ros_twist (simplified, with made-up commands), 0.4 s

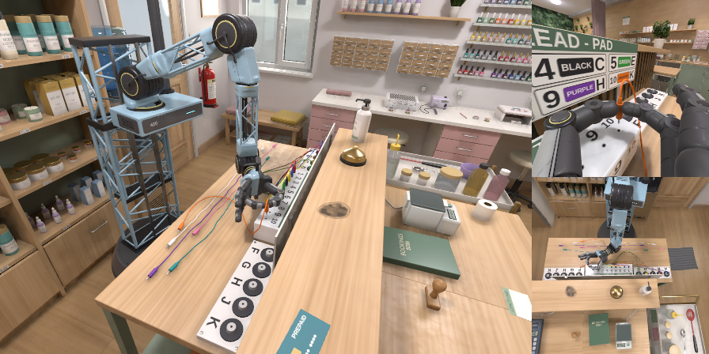R 783 -111 126, 77 -63 -3, -63 -77 0, 3, tips 0 -15 158, 30 95 176, 0 12 160, -30 95 176. Camera 1168 -727 682, -46 72 -52, 83 56 4

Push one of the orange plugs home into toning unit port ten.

twist: {linear: {x: -0.003, y: 0.001, z: -0.006}, angular: {x: 0.00, y: 0.00, z: 0.00}}
gripper: {position: 0.000}
thumb: {thumb_x: 0.000, thumb_y: 0.006, thumb_z: -0.005}
index: {index_x: 0.000, index_y: 0.002, index_z: 0.000}
middle: {middle_x: 0.000, middle_y: -0.008, middle_z: -0.007}
ring: {ring_x: 0.000, ring_y: 0.000, ring_z: 0.000}
